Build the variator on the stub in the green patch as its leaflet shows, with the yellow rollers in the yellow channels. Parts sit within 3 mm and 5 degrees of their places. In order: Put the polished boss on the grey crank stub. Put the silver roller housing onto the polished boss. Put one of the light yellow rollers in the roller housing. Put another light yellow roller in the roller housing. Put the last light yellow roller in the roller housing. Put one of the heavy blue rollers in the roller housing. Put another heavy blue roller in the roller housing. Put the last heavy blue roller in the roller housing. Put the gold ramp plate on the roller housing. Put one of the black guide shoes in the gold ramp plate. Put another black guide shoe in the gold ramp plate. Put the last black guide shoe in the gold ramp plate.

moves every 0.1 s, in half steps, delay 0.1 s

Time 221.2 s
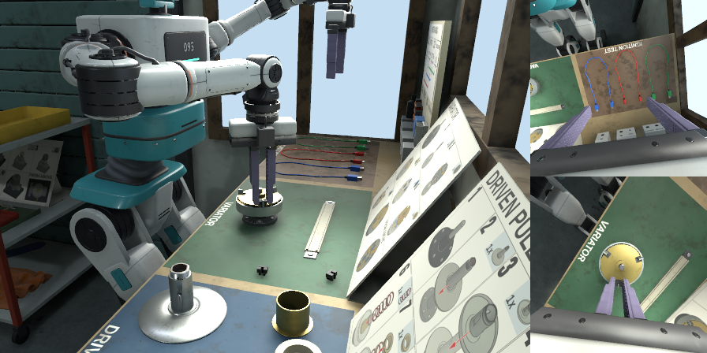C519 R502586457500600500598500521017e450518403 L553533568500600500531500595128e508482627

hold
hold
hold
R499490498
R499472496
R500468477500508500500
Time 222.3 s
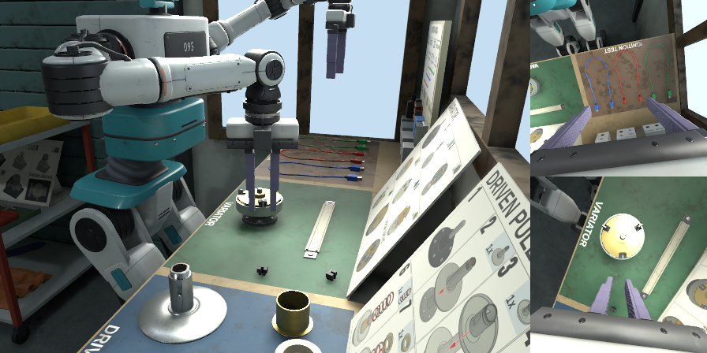C519 R503584439500600500600500500029e440517399 L552533568500600500531500595128e508482627

R502532404500522500500
R503530408499518498500
R501524423498512499500
R500516444498506501500
R502510467
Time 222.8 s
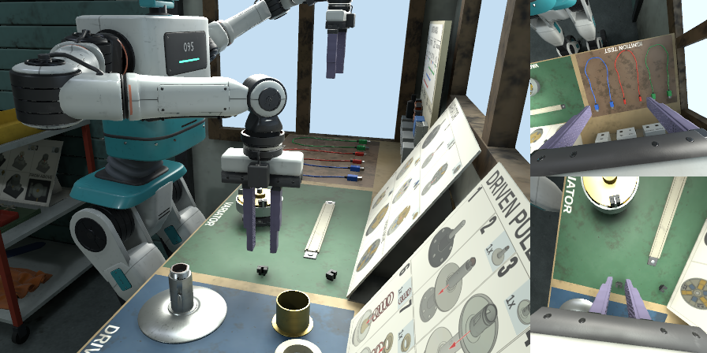C519 R503591415500600500599500483029e431520396 L552533568500600500531500595128e508482627

R502504485
hold
hold
hold
R498512501499498498500e496498499
R498524501499494498500e496500499
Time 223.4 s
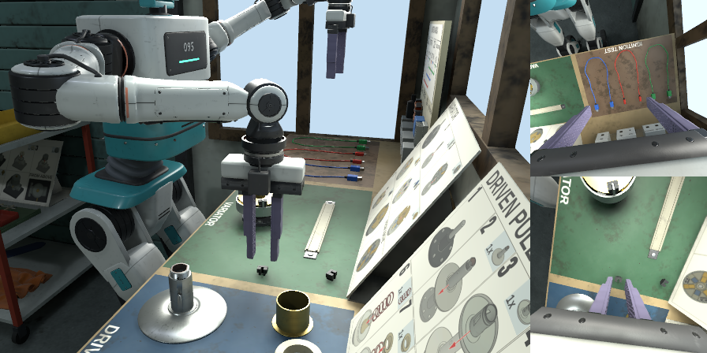C519 R503592412500600500599500483029e430520396 L553533568500600500531500595128e508482627

R499530498
R500528500
R500518500
hold
R500500500
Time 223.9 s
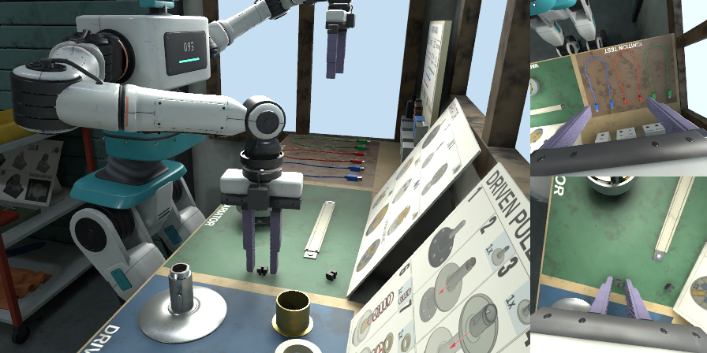C519 R503599412500600500599500486029e430521396 L553533568500600500531500595128e508482627

hold
R500500500500500500471
hold
R500500500
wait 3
R501496502
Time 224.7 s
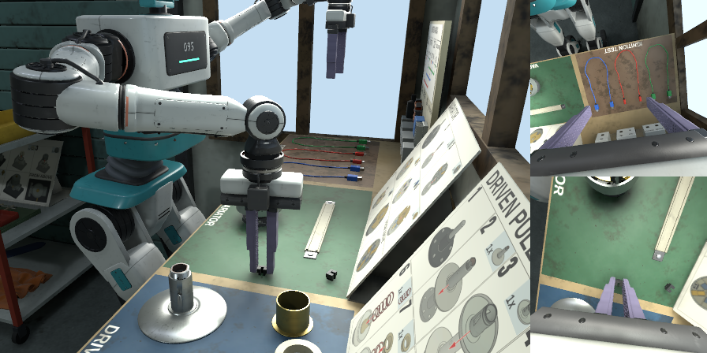C519 R503599412500600500599500486017e430521396 L553533568500600500531500595128e508482627

R499482504500502500500
R498464509500508500500
R494456526500524500500
R491454544501538502500
R488460557501548502500
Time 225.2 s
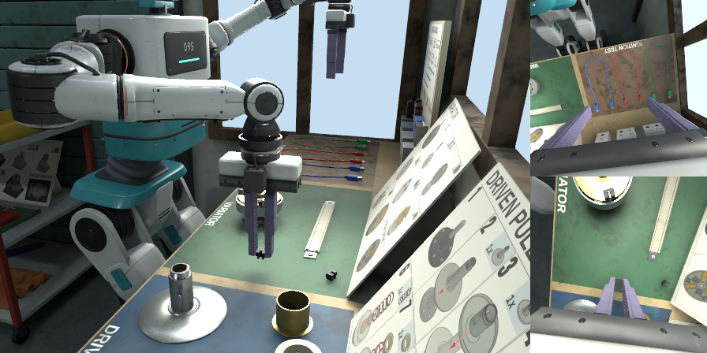C519 R502591416500600499596499473017e430519396 L552533568500600500531500595128e508482627

R488464565502554499500
R486468568502556499500
R486472566500558500500
R486476566500558500500e522486505
R486480568501558502500
